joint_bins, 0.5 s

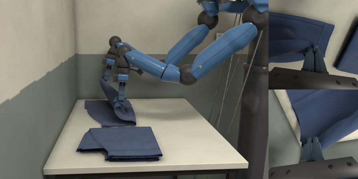R joints 20 36 88 3 -109 -11, 632 -404 164, 25 -3 -97, 13 99 0, 4. L joints -29 40 73 -1 -110 21, 594 -60 128, 7 -1 -100, 13 99 0, 6. Torso joints 646. Base. Camera 795 1225 466, -20 -95 -22, -98 20 1

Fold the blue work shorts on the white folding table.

128 132 131 128 121 128 4 128 131 132 128 121 128 14 116 128 128 128
